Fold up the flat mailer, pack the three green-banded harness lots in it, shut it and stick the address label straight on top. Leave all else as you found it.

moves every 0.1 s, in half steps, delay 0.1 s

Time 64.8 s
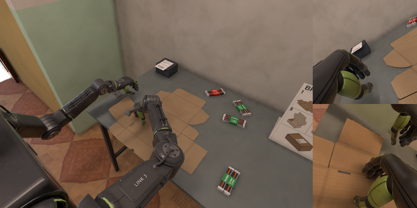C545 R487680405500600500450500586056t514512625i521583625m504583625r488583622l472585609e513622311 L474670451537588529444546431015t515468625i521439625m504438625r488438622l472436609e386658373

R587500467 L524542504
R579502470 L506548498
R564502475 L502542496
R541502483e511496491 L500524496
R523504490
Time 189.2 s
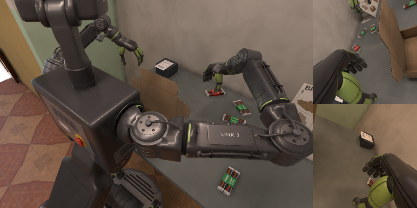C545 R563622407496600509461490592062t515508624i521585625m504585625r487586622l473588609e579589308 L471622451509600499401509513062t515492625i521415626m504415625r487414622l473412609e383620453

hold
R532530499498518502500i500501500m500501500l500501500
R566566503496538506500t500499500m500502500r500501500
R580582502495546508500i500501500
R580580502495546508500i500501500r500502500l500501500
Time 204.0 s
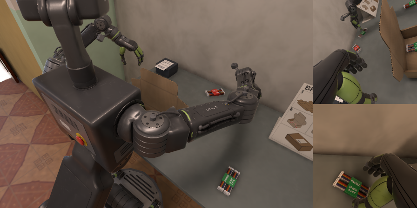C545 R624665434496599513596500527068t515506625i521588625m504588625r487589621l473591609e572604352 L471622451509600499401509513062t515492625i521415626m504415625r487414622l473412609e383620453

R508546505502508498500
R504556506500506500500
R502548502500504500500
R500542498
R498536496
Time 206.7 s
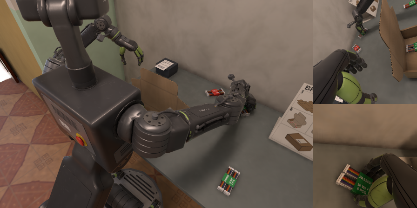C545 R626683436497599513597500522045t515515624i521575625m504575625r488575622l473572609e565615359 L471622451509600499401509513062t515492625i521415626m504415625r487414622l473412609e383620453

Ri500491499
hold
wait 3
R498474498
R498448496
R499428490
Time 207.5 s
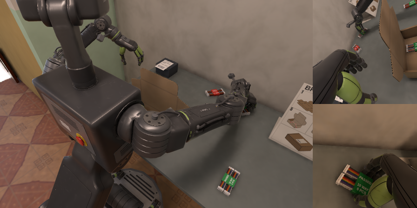C545 R626678436497599514597500522045t515515625i521575626m503575625r488575621l473572609e567612357 L471622451509600499401509513062t515492625i521415626m504415625r487414622l473412609e383620453

R497422482500496500500e531452466
R497408466500490500500
R496394448498486502500
R494384427498480502500
R488382417498476502500
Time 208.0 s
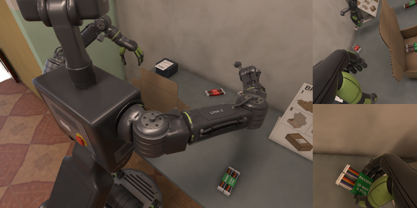C545 R625656427497599513595499530045t515515625i521575626m503575625r488575621l473572609e575600344 L471622451509600499401509513062t515492625i521415626m504415625r487414622l473412609e383620453

R483384410500472502500e519452387
R475390408500470502500e509456388
R469408409498468502500
R460426417498468502500
R451452430498468502500
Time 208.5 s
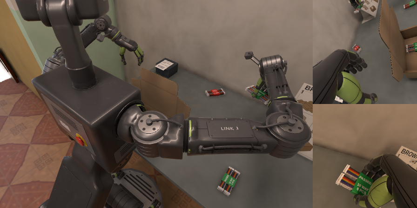C545 R617627401494599511583499556045t515515625i521575626m503575625r488575621l473572609e579589309 L471622451509600499401509513062t515492625i521415626m504415625r487414622l473412609e383620453

R441472439498466500500
R426484444498462500500
R412488447498456500500
R398490450498448500500t499515497m501496499r500499500
R387490453498444500500
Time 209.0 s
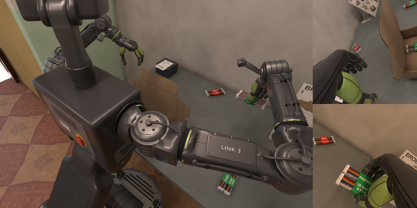C545 R600623387493600507561499579045t515515625i521575626m503575625r488575621l473572609e576590293 L471622451509600499401509513062t515492625i521415626m504415625r487414622l473412609e383620453

R377492456500440500500
R369492460500438500500
R364492463498436500500
R364492467498436500500
R366494473500438500500
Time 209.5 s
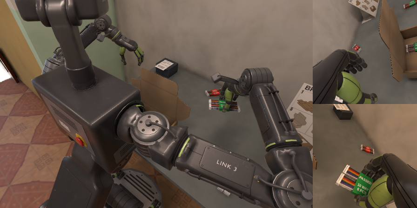C545 R566622376494600501510499600045t515515624i521575626m504575625r487575621l473572609e570593279 L471622451509600499401509513062t515492625i521415626m504415625r487414622l473412609e383620453

R369494480500442500500
R377494488500446502500
R384496497500450502500e519482540 Le500502500
R395498506500458500500
R403502514500462500500
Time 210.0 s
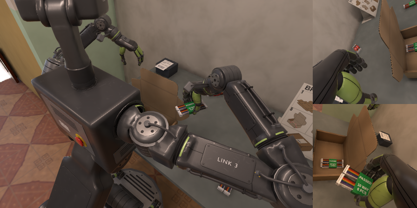C545 R531622373496600498458500591045t515515624i521575626m504575625r487575621l473572609e573590285 L471622451509600499401509513062t515492625i521415626m504415625r487414622l473412609e383621453

R399516528500464502500
R395532540502466500500
R392548552502468500500t501515498r500498500e523484648
R387562557502468500500e509492669
R391572560502470500500e492514674
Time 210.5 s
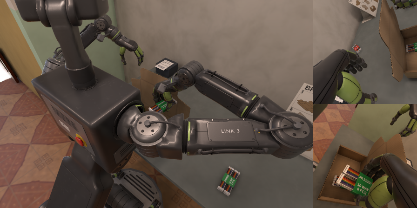C545 R506630383497600497434501575045t515515624i521575626m504575625r487575622l473572609e579586311 L471622451509600499401509513062t515492625i521415626m504415625r487414622l473412609e383621453

R399580556502474500500e475530663
R414582547504480500500
R433582539504484500500
R460578527504490500500
R484574519
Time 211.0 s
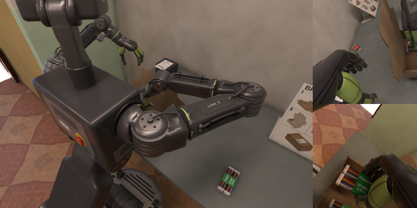C545 R483654397498600497420501560045t515515624i521575626m504575625r487575622l473572609e572597353 L470622451509600499401509513062t515492625i521415626m504415625r487414622l473412609e383621453

R503572516
R515572517
R519574520
R517572517500498500500e494536500
R511558511e494526502
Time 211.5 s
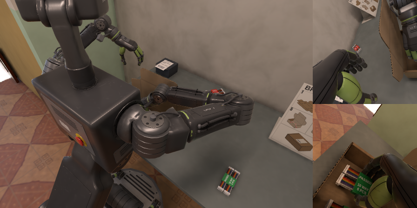C545 R486674402498600497420500560045t515515624i521575626m504575625r487575622l473572609e570609353 L471622451509600499401509513062t515492625i521415626m504415625r487414622l473412609e383621453

R506544506e496524500
R502532502e496520500
R500524498t501512499i500494499m500497499e498516498
Rt500504500i500498500m500499500r500499500e498510498
R500502498t500499500i500501500m500501500r500501500l500501500
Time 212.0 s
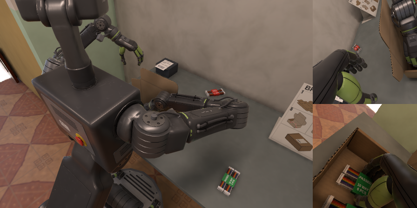C545 R486682403498600497419500559046t515515624i521575626m504575625r487575622l473572609e569613353 L471622451509600499401509513062t515492625i521415626m504415625r487414622l473412609e383621453

R502498498t500497500i500503500m500503500r500504500l500504500
Rt500495500i500505500m500505500r500506500l500506500
Ri500507500m500506500r500507500l500509500
Rt500499500i500504500m500504500r500504500
Rt500501500l500505500
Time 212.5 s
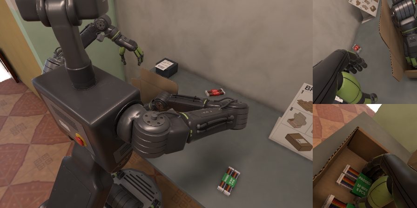C545 R487682403498600497420500559057t515509624i521582626m504581625r487582622l473580609e569614353 L471622451509600499401509513062t515492625i521415626m504415625r487414622l473412609e383621453

Rt500502500l500504500
hold
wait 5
R500478496
R498456494
R493440489e508462503
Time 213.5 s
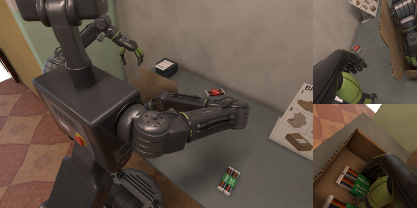C545 R486678403498600497420500559056t515511624i521582626m504582625r487582622l473585609e570611353 L471622451509600499401509513062t515492625i521415626m504415625r487414622l473412609e383621453

R487432483e506460504
R484422477e506458502
R482412473500502500500r500501500e506448502
R494404475
R510396477t500499500i500501500m500501500l499501500
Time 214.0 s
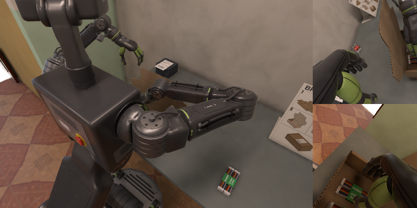C545 R483659398498600498420500560056t515511624i521582626m504582625r487583622l473585609e571602353 L471622451509600499401509513062t515492625i521415626m504415625r487414622l473412609e383621453

R530386472498500502500
R547380466m500501500r500501500
R559384459498500502500m500501500
R566400453t500499500i500501500m500501500r500501500l500501500
R570432449496498502500
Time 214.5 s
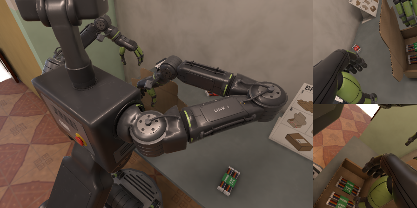C545 R493629389497600497420500560058t515510624i521583626m504583625r487584622l472586609e576584338 L471622451509600499401509513062t515492625i521415626m504415625r487414622l473412609e383621453

R572464447t500499500m500501500r500501500
R581486442496500504500
R589496435t500499500i500501500m500501500r500501500l500501500e494530365
R598500427496500502500e481528364
R604500424496500502500t500499500i500501500m500501500r500501500e468528365
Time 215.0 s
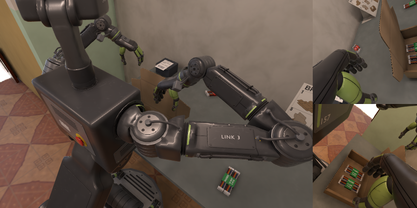C545 R515622374496600495420499560060t515509624i521584626m504584625r487585622l472587609e579588306 L471622451509600499401509513062t515492625i521415626m504415625r487414622l473412609e383621453

R608502422496500502500t500499500
R611504420496500502500t500499500i500501500m500501500r500501500l500501500
R608502422496500502500t500499500
R606502426494500502500t500499500i500501500m500501500r500501500
R595504433t500499500
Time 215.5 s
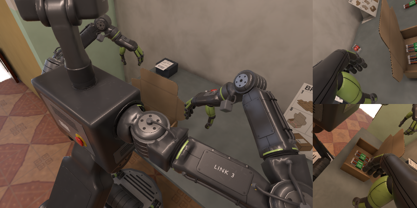C545 R543623353494600493420499561062t515508624i521585626m504586625r487586622l472589609e567593275 L471622451509600499401509513062t515492625i521415626m504415625r487414622l473412609e383620453

R587506439496500502500t500499500i500501500m500501500r500501500l500501500
R574514446t500499500m500501500e482508477
R566528451496500500500t500499500i500501500m500501500r500501500e487508481
R560554457496500500500t500499500m500501500e487506483
R553578460t500499500i500501500m500501500r500501500e489502485
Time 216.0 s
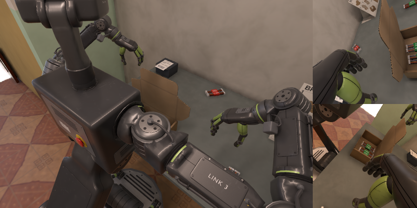C545 R564627338492599491420499561065t515507624i521586626m504587625r487587622l472590609e560595266 L471622451509600499401509513062t515492625i521415626m504415625r487414622l473412609e383621453

R549604464498500500500t500499500e495502492
R545620465498500500500t500499500i500502500m500501500r500501500l500501500e502500500
R537632469498500500500t500499500e509500509
R530628474e517502517
R517580483e513502513
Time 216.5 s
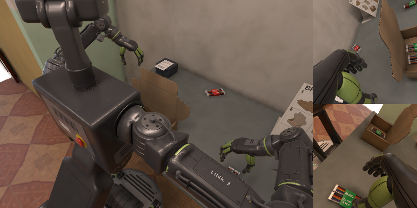C545 R577662329491599489420500561067t515506624i521588626m504588625r487588622l472590609e560596266 L471622451509600499401509513062t515492625i521415626m504415625r487414622l473412609e384621453

R504524494e506500504
Re502500500
hold
R498498500500500500500
R498498500
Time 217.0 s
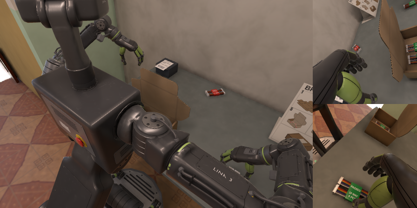C545 R578665328492599489420500561067t515506624i521589626m504588625r487588622l472590609e561596266 L471622451509600499401509513062t515492625i521415626m504415625r487414622l473412609e383621453

R500510498500498500500
R507534492
R507550490500498500500
R504550494
R500544498
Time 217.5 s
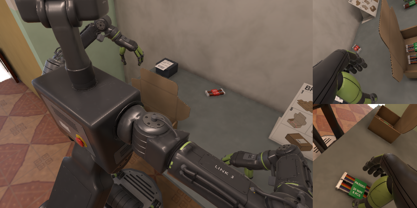C545 R580675327491599489419500559068t515506624i521589626m504588625r487588622l472590609e563597269 L471622451509600499401509513062t515492625i521415626m504415625r487414622l473412609e383621453

R498540498
R498532500
R498524500
R498516500
hold
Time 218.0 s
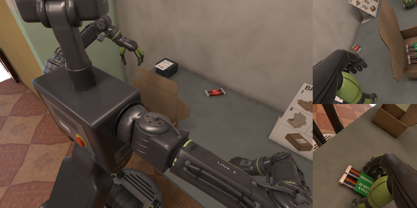C545 R580683327491599489420500559068t515506624i521589626m504588625r487588622l472590609e565598272 L471622451509600499401509513062t515492625i521415626m504415625r487414622l473412609e383621453

hold
Rt500505500i500496500m500495500r500495500l500496500
Rl500496500
Rt500505500m500495500r500495500l500498500
Rt500504500i500496500m500495500r500495500
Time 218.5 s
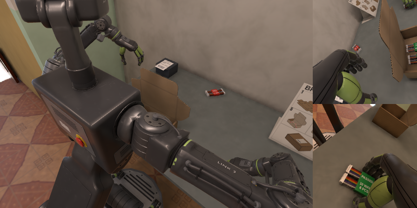C545 R580683327492599489420500559060t515510624i521585626m504584625r487584622l473583611e565598272 L471622451509600499401509513062t515492625i521415626m504415625r487414622l473412609e383621453

Rt500504500i500496500m500495500r500495500l499503498
Rt500504500i500496500m500495500r500495500l499503498
Rt500504500i500495500m500495500r500495500l499508498
Rt500504500i500495500m500495500r500495500
Rt500499500i500495500m500500501r500495500
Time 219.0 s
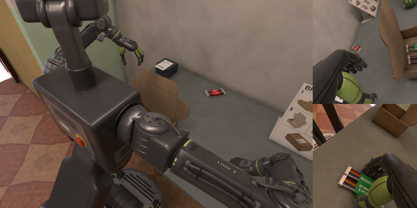C545 R580683327492599489420500559049t515514624i521579626m504577625r487577622l473586610e565598272 L471622451509600499401509513062t515492625i521415626m504415625r487414622l473412609e383621453

Ri500494500m500501500r500499500
Rt500503500i500499500m500499500
Rt500510499i499498499m500497499r500499500
Rt501516498i499496499m500495499r500498500
Rt501516498i500493499l500499500
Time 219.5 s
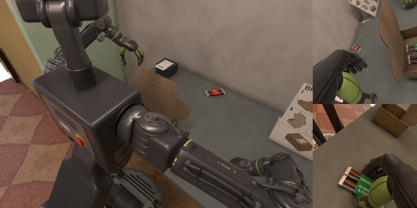C545 R580683327492599489420500559046t515515624i521577625m504576625r487575622l472591609e565598272 L471622451509600499401509513062t515492625i521415626m504415625r487414622l473412609e383621453

Ri500492499m500495499r500497499
Ri500491499
Rt500514498l500498500
Rt499515498
hold
Rl500498500
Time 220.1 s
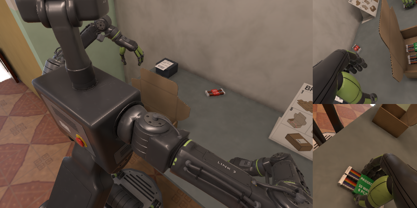C545 R580683327492599489420500559045t516516624i521576626m504576625r487574621l472588609e565598272 L471622451509600499401509513062t515492625i521415626m504415625r487414622l473412609e383621453

hold
R498498502
Ri500492499r501498500l500498500
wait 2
R498472500l500498500
R496446502
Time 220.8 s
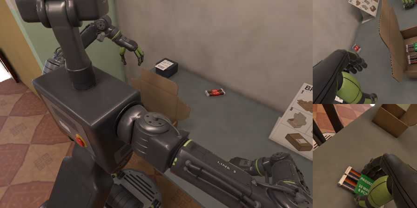C545 R580683327492599489420500559045t515515624i521576626m504576625r488575622l472584609e566598272 L471622451509600499401509513062t515492625i521415626m504415625r487414622l473412609e383621453

R483430511
R464424523
R436422545502500498500l500498500
R413426565e487502485 Le500498500
R404448571502500498500
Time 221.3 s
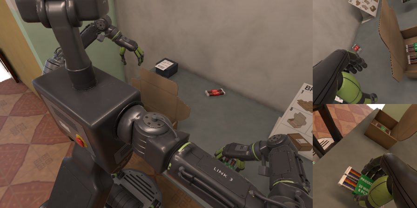C545 R567662336493599490420500559045t515515624i521576626m504576625r488575622l472581609e560596266 L471622451509600499401509513062t515492625i521415626m504415625r487414622l473412609e383621453

R405470567502500498500
R405486565502500498500l500498500
R404490569504500498500
R402494571
R398494572504500500500
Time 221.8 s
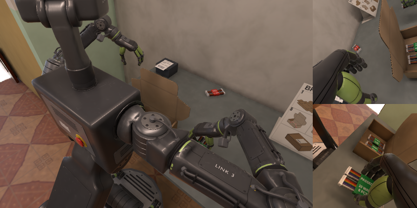C545 R542658355495600492419501559045t515515625i521576626m504576625r488575622l472579609e567597274 L471622451509600499401509513062t515492625i521415626m504415625r487414622l473412609e383621453

R396496572504502498500l500498500e548506584
R398496572504502498500e546504602
R398496574504500498500e544506624
R396496574504500498500e537506641
R392494578506500498500e524504660
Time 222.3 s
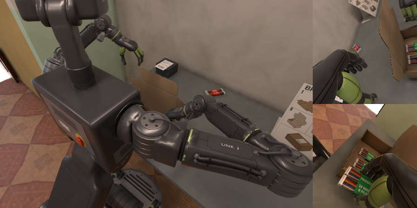C545 R517657372496600494419501559045t515515625i521576626m504576625r488575622l472577609e577598296 L471622451509600499401509513062t515492625i521415626m504415625r487414622l473412609e383620453

R392494578506502498500
R392494576506502498500
R406498569r500497499l500499500
R448522552
R491548535502500500500
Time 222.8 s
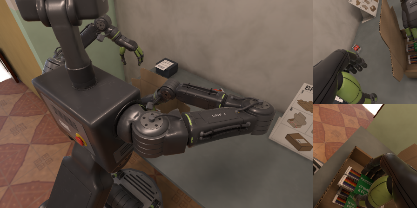C545 R491656392498600496420500560045t515515625i521576626m504576625r488575622l472577609e577600338 L471622451509600499401509513062t515492625i521415626m504415625r487414622l473412609e383620453

R514568523
R519574518e494540500
R513564513r500498500l500499500e494530502
R507550509
R502536502
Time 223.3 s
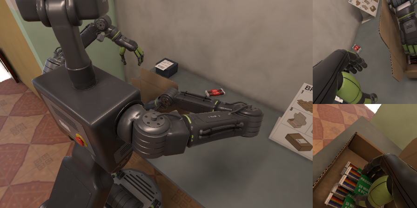C545 R493674398498600497420500560045t515515625i521576626m504576625r487575622l472576609e574611343 L471622451509600499401509513062t515492625i521415626m504415625r487414622l473412609e383620453

R502526500t499511498i500494499m500496499r500498500l500499500
R500512498t500504500i500498500m500499500r500499500l500499500
Rt500499500i500501500m500501500r500501500l500502500
Rt500497500i500504500m500503500r500503500l500504500
Rt500496500i500505500m500505500r500506500l500507500
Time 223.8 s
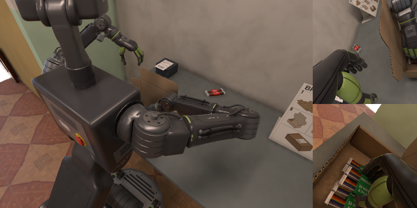C545 R494678398498600497420500560048t515514625i521577626m504576626r487576622l472576609e574613343 L471622451509600499401509513062t515492625i521415626m504415625r487414622l473412609e383620453

Rt500496500i500505500m500506500r500507500l501506500
Rt500499500m500504500l500505500
Rl500504500
Rl500502500
Rl500501500
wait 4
R502498496
hold
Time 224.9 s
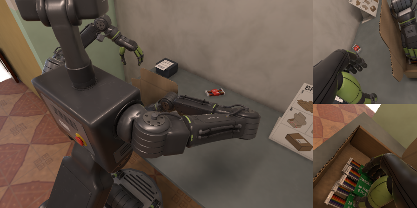C545 R494678398498600497420500560056t515511625i521582626m504582626r487583622l473585609e574613343 L471622451509600499401509513062t515492625i521415626m504415625r487414622l473412609e383620453

hold
hold
R498480496
R496458494
R495442490
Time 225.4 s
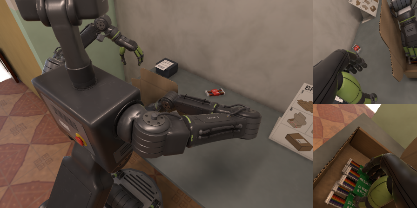C545 R493674398498600497420500560056t515511625i521582626m504582626r487583622l473585609e574611342 L471622451509600499401509513062t515492625i521415626m504415625r487414622l473412609e383620453

R491436485
R484426477
R480424470e504458502
R486450479e502470504
Re500488504
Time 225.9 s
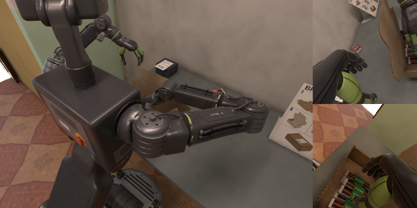C545 R490658393498600498420500560056t515511625i521582626m504582626r487583622l473585609e576603342 L471622451509600499401509513062t515492625i521415626m504415625r487414622l473412609e383620453

R500498496500500500500
hold
R500498498
hold
B494501500
B483503500
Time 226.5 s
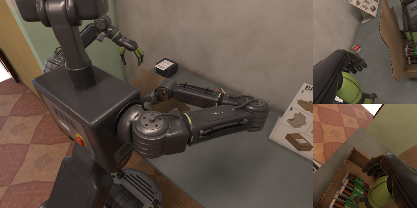C545 R490657392498600497420500560056t515511625i521582626m504582626r487583622l473585609e576601342 L471622451509600499401509513062t515492625i521415626m504415625r487414622l473412609e383621453

B470504501
B458506501
B449508501
B442509501
B438509501
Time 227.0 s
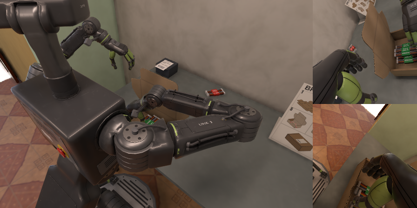C545 R475657378498600497420500559056t515511625i521582626m504582626r487583622l473585609e558601326 L455622436509600499401509512062t515492625i521415626m504415625r487414622l473412609e365620436

B436509501
B437510501
B440509501
B446508501
B454507501
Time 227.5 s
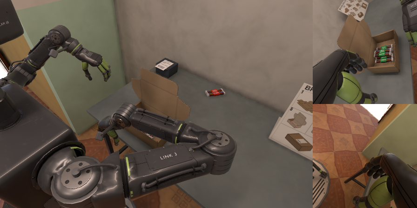C545 R452657356498600497419500559056t515511625i521582626m504582626r487583622l473585609e539601307 L433622415509600499401509512062t515492625i521415626m504415625r487414622l473412609e346621417

B465506500
B476504500
B488502500
hold
hold
